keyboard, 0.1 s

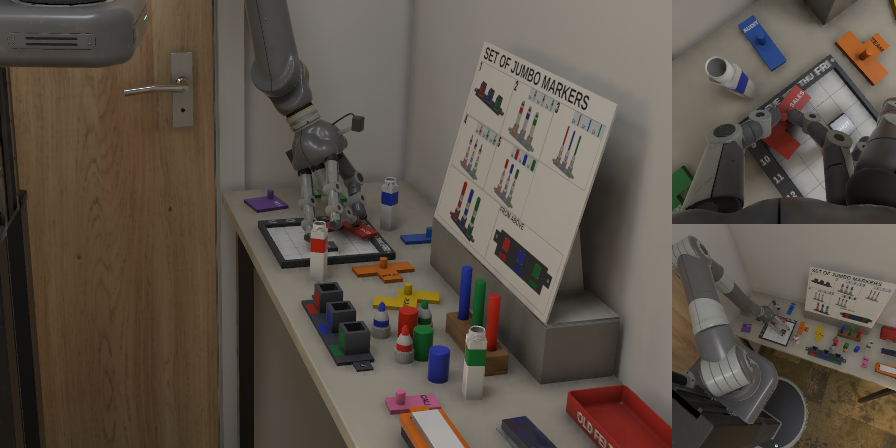R 49 645 1801, 50 84 -20, -42 3 -91, 8, tips 0 -17 176, 30 124 158, 0 15 178, -30 120 161. Base. Camera 691, 1 35 94, 100 -3 0

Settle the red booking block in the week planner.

> r1 s1 x8 index 0 -1 1 ring 0 -3 3
